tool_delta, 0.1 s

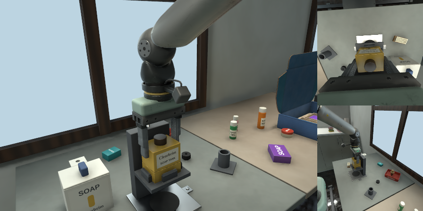R -6 248 448, 0 100 0, -83 0 -56, 74. Camera 413, -1 31 95, 100 4 0

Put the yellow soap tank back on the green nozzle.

R500500499500501500519
